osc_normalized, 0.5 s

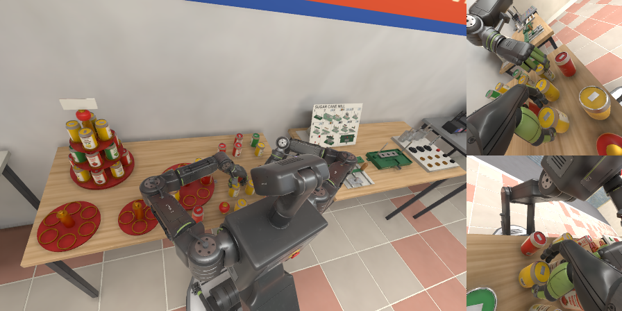R 297 -291 89, 1 1 -100, -57 82 0, 55, tips 15 11 125, 24 81 126, 7 81 126, -10 40 66, -22 39 59. L 349 -124 92, -1 1 -100, 9 100 1, 51, tips 15 -14 124, 24 -79 125, 6 -80 125, -10 -40 66, -22 -39 59. Base. Camera -124 352 972, 53 -46 -71, -50 -85 17

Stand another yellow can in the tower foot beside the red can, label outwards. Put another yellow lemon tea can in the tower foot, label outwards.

[-0.001, 0.001, -0.125, 0.000, 0.000, 0.000, 0.33, 0.001, -0.006, 0.000, 0.000, -0.052, 0.000, 0.000, 0.001, 0.001, 0.000, 0.000, 0.000, 0.000, 0.000, 0.000, -0.001, 0.001, -0.122, 0.000, 0.000, 0.000, 0.34, 0.001, -0.032, -0.005, -0.005, 0.018, -0.006, 0.001, 0.018, -0.005, 0.000, 0.000, -0.010, 0.005, -0.001, -0.006, 0.000, 0.000, 0.000]
